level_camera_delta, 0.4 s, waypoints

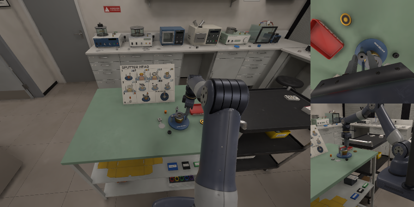R 210 555 572, 1 100 0, -33 1 -94, 31. Base. Head 3 40. Camera 649, 0 65 76, 100 0 0

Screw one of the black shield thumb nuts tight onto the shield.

R500501500499393500500
